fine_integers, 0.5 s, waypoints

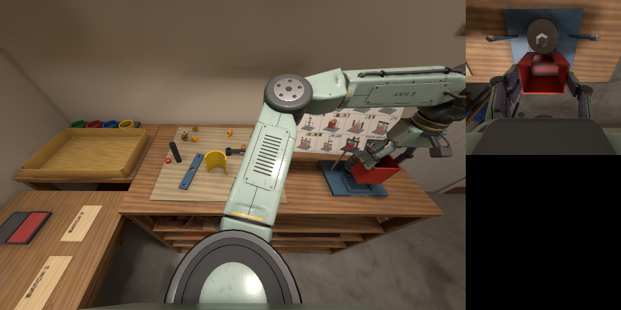R 544 -471 953, 0 1 -100, -2 -100 -1, 79. Base. Head 0 49. Camera 234 0 1338, 66 0 -75, 0 -100 0
54409,-47097,95279,-31351,335,2,7929,0,0,0,17,8476

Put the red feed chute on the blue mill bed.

54419,-47117,91098,-31373,358,8,7000,-4,-3,0,18,8474
